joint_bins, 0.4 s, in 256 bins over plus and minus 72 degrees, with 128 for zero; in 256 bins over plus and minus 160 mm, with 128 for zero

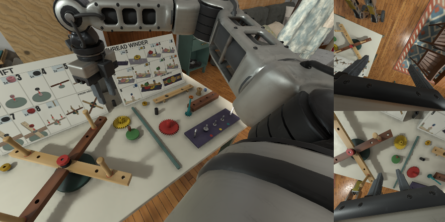R joints 104 39 -96 95 -79 92 33, 468 -170 244, 1 0 -100, 38 -92 1, 36. L joints -4 143 18 68 140 -115 1, 340 405 546, 0 0 -100, 0 100 0, 110. Torso joints 427. Base. Head -45 44. Camera 98 -58 505, 51 -51 -69, -71 -71 0

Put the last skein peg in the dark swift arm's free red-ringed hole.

128 130 128 130 128 128 129 84 128 128 128 128 128 128 128 255 128 128 128 128 128 128
